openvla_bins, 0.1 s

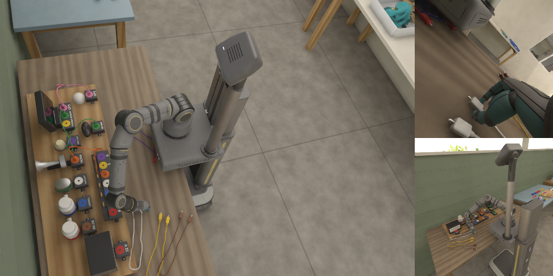R -293 320 1544, -19 46 86, 98 0 22, 9, tips 13 23 104, 13 54 106, 5 36 62. Base. Camera 1556, 17 -46 -87

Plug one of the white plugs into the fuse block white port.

128 128 128 128 128 128 12 128 128 128 129 127 128 128 128 128 128 128 128
